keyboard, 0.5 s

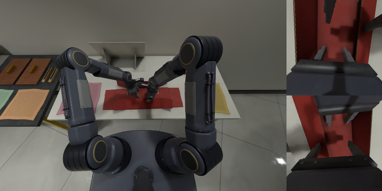R 37 718 426, -17 97 18, 4 -18 98, 91. L -39 758 457, 35 94 1, 1 0 -100, 56. Base. Head 0 60. Camera 775, 0 86 50, 100 0 0

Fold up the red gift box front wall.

R> d1 r23 s23 x1
